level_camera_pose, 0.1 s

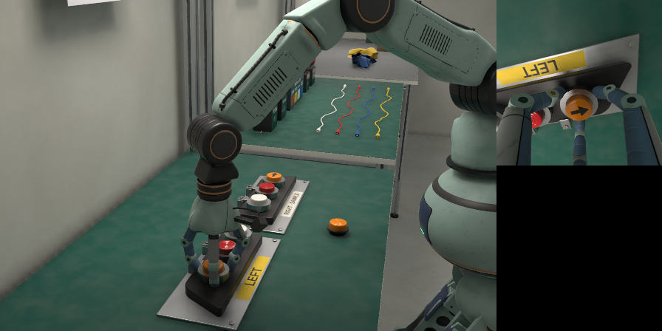R -53 525 878, 0 100 1, -86 0 -52, 51, tips 0 -32 146, 28 15 146, -31 19 146. Base. Camera 1368, 1 34 94, 100 -1 0
R487631470500600501414500448051t500500500i500500500m500500500 B500500500

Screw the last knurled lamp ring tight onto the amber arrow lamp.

R487631470500600501402500481036t500526489i467483482m534478481
